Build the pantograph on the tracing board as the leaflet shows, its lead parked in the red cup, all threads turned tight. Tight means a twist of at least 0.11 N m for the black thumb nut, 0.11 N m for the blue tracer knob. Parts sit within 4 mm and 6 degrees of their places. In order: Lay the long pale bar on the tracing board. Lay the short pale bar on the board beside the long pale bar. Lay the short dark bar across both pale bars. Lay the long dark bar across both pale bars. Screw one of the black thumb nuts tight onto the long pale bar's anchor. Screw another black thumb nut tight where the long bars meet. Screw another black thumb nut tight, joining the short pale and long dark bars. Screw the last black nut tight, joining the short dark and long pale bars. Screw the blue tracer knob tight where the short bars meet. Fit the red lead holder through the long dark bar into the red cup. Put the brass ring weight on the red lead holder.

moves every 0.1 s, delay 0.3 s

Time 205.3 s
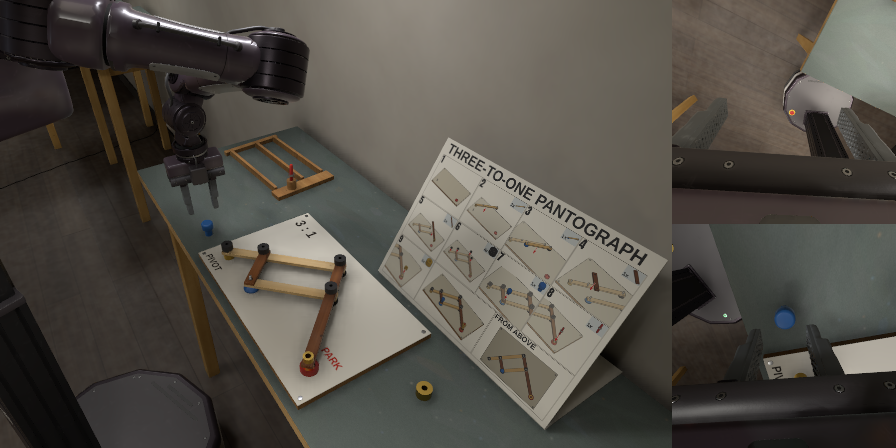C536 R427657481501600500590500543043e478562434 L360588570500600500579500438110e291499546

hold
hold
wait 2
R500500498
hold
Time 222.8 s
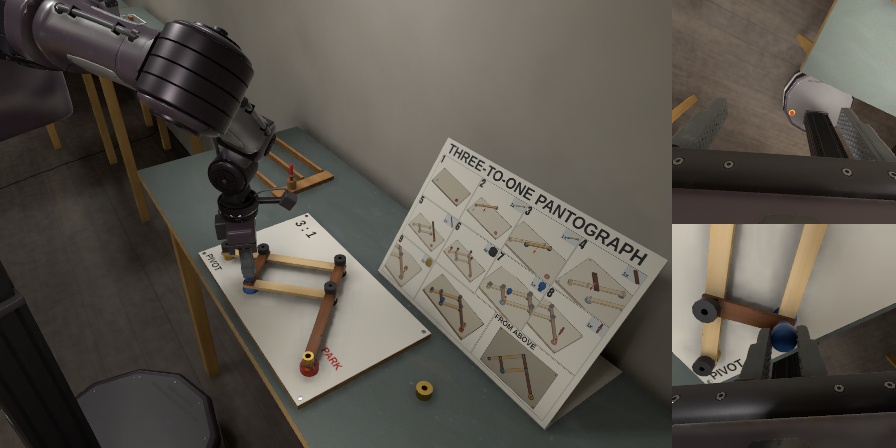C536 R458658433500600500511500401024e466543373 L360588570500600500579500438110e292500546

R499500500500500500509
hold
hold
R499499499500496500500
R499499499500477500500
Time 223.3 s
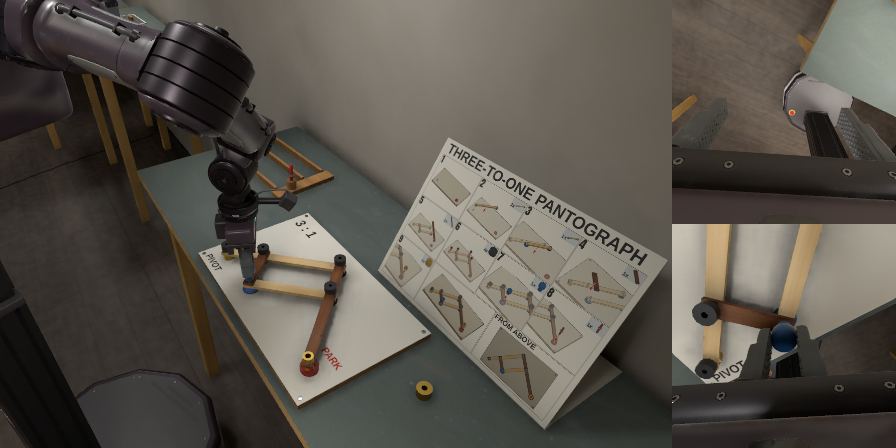C536 R458658433500600500511500401033e466543373 L360588570500600500579500438110e292500546

R499500499500457500500
R499500499500448500500
R499499500500447500500
R499499500500446500500
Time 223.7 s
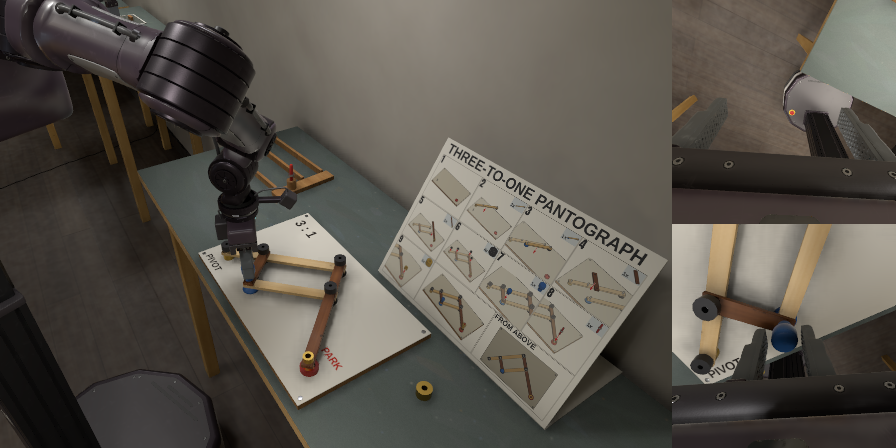C536 R458658433500600500534500406033e466543373 L360588570500600500579500438110e292500546

R499499499500446500500
R499500499500446500500
R499500499500447500500
R500499500500447500500
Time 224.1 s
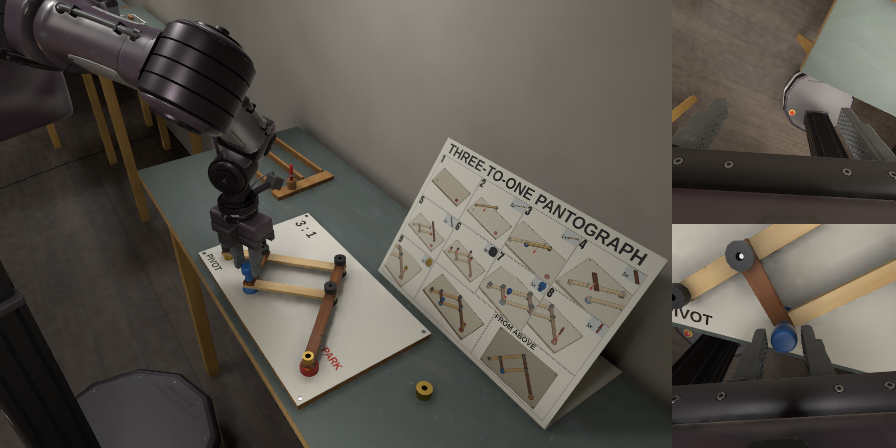C536 R458658433500600500595500469033e466543373 L360588570500600500579500438110e292500546

R499499500500446500500
R499500499501446500500
R499500499501446500500
R499499499500446500500
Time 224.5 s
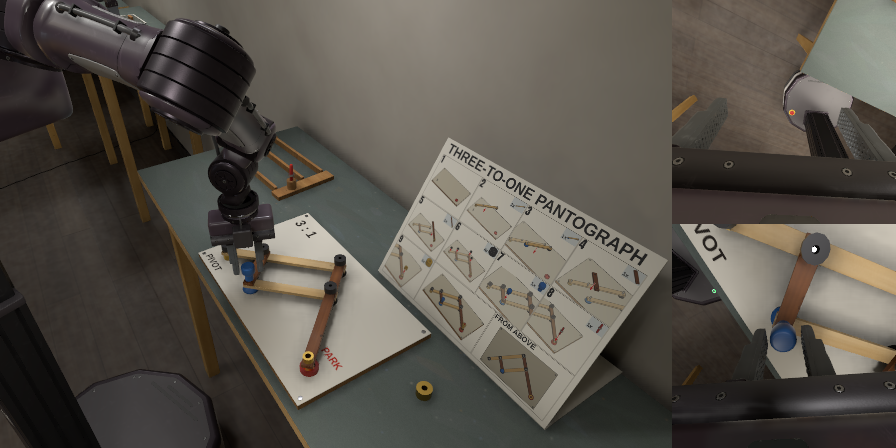C536 R458658433500600500588500548033e466543374 L360588570500600500579500438110e292500546

R499499500500446500500
R499500500500446500500
R499500500500446499500e499502500
R499499499500446499500
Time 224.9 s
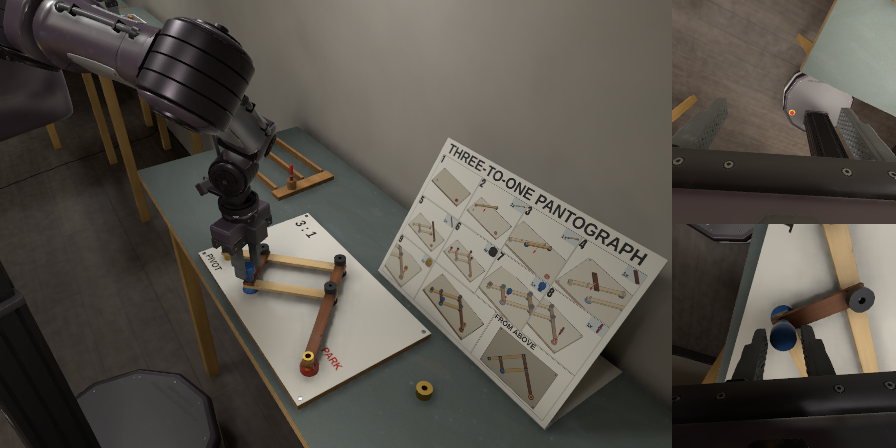C536 R458658433499600500525500597033e466542373 L360588570500600500579500438110e292500546

R499499499500446500500
R499499499500446501500
R499499500500446500500
R499500500500446500500
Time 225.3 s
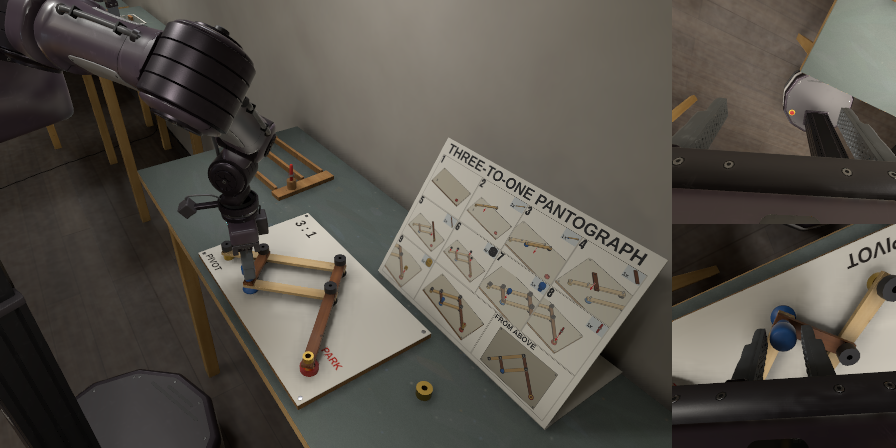C536 R458658433500600500446500584033e466543373 L360588570500600500579500438110e292500546

R499500499500446500500
R499499499500446500500
R499499499500447500500
R499500500500447500500
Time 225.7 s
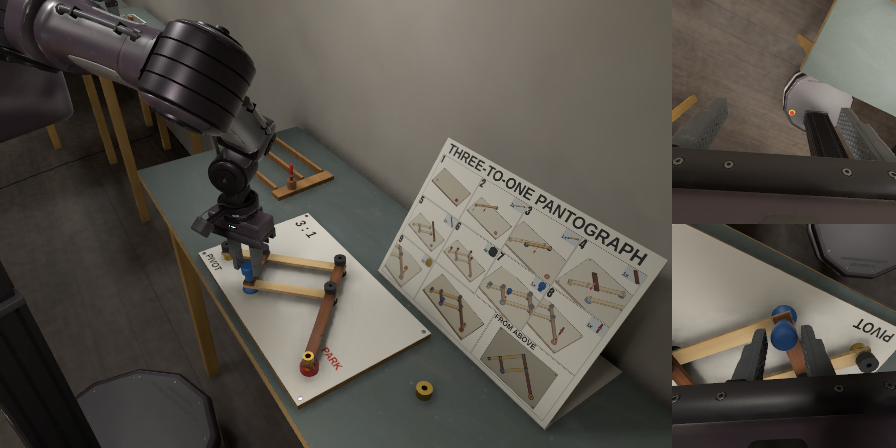C536 R458658433500600499404500529033e466543374 L360588570500600500579500438110e292500546

R499500500500450500500
R499499499500468500500
hold
hold
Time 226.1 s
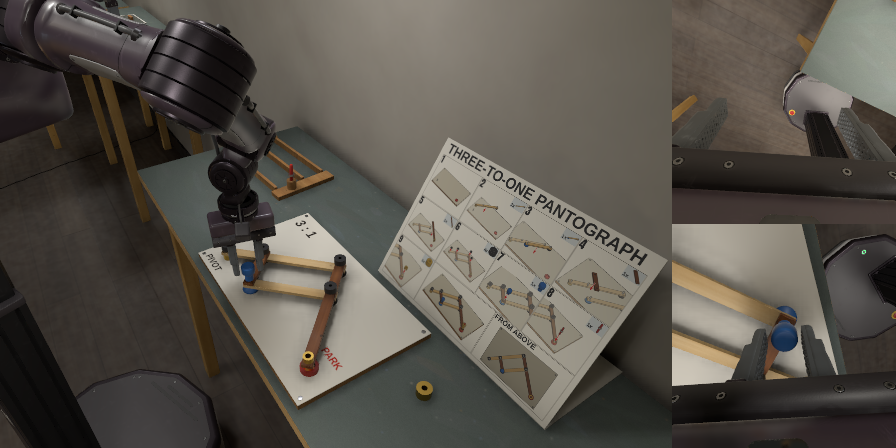C536 R458658433500600499413500451033e466543374 L360588570500600500579500438110e292500546

R499500500500500500487
hold
hold
hold
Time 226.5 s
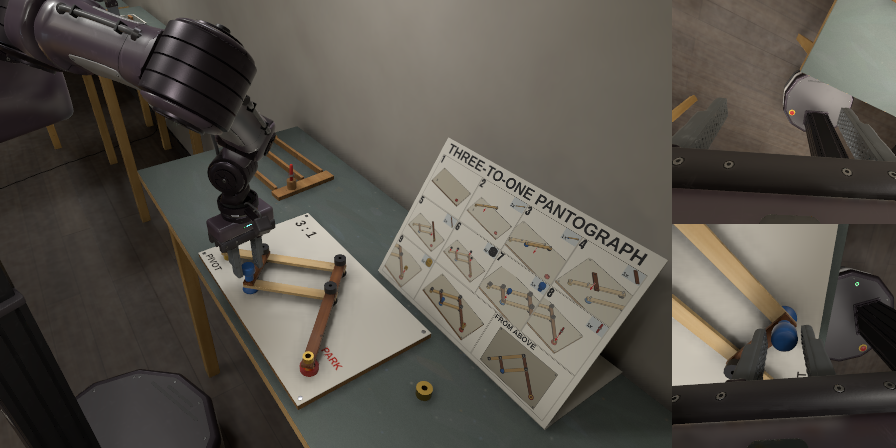C536 R458658433500600499424500435033e466543374 L360588570500600500579500438110e292500546

hold
hold
R499499499500504500500
R499499499500523500495
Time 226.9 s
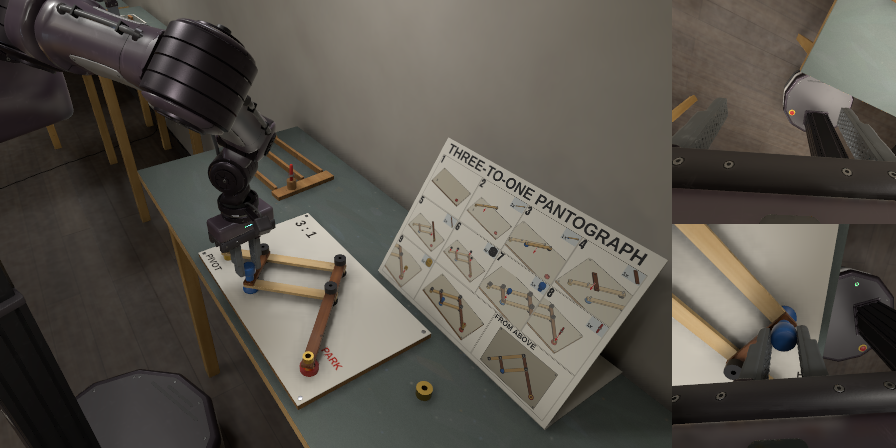C536 R458658433500600499424500435024e466543374 L360588570500600500579500438110e292500546

R499499499500543500500
R499500499500552500500
R499500499500554500500
R499499500500554499500
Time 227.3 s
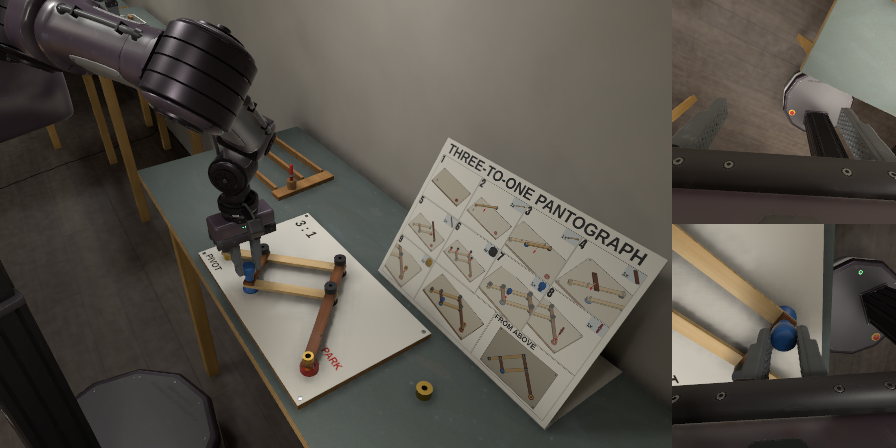C536 R458658433500600499407499464024e466543374 L360588570500600500579500438110e292500546

R500499500500554499500
R500500499500554500500
R499500499500554500500
R499499499500554499500e498503498 Le502500502
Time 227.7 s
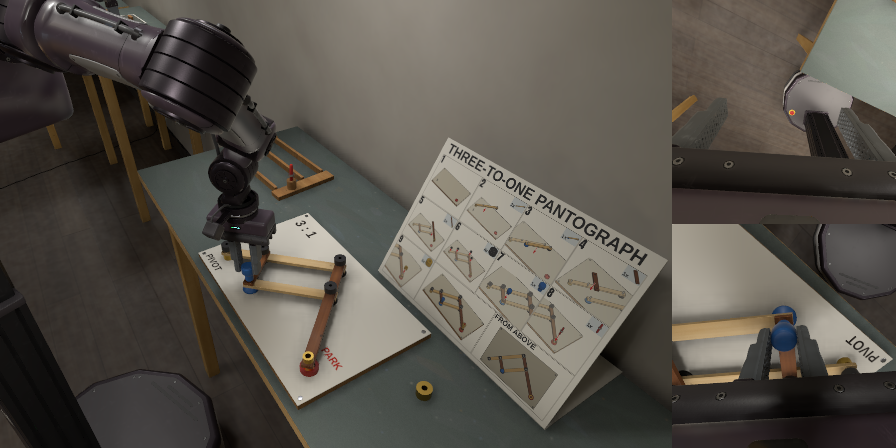C536 R458658433499600500415500552024e466543374 L360588570500600500579500438110e292500546

R499499499500554499500 Le503496500
R500500500500560500500
R499500499500557500500
R498500499500554500500
